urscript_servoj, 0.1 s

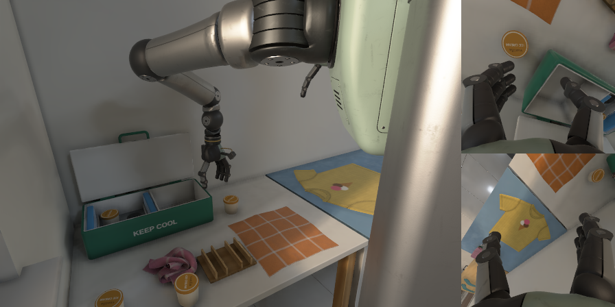R joints 132 -15 -131 72 -49 53 93, 551 103 460, 0 0 -100, 0 100 0, 126, tips 0 -75 145, 23 74 147, 0 74 147, -23 74 147. L joints 75 72 -101 93 -68 -7 85, 433 490 148, -4 3 -100, -90 43 5, 77, tips 0 48 145, 23 -47 146, 0 -47 147, -23 -47 146. Torso joints 886. Base. Camera -415 216 573, 92 22 -34, 22 -97 -3
servoj([2.3039, -0.2646, -2.2784, 1.2651, -0.8557, 0.9283, 1.6168]) # right
rq_move(0) # right
set_thumb([0.000, -0.075, 0.145]) # right
set_index([0.023, 0.074, 0.147]) # right
set_middle([0.000, 0.074, 0.147]) # right
set_ring([-0.023, 0.074, 0.147]) # right
servoj([1.3139, 1.2579, -1.7633, 1.6262, -1.1860, -0.1183, 1.4849]) # left
rq_move(99) # left
set_thumb([0.000, 0.048, 0.145]) # left
set_index([0.023, -0.047, 0.146]) # left
set_middle([0.000, -0.047, 0.147]) # left
set_ring([-0.023, -0.047, 0.146]) # left
set_torso([0.886])
set_base([0.000, 0.000, 0.0000])

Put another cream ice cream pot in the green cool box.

servoj([2.3010, -0.2644, -2.2780, 1.2665, -0.8549, 0.9242, 1.6183]) # right
servoj([1.2965, 1.1840, -1.7421, 1.6570, -1.1731, -0.1447, 1.6382]) # left
set_middle([0.000, -0.046, 0.146]) # left
set_torso([0.888])
set_base([0.000, 0.000, -0.0003])
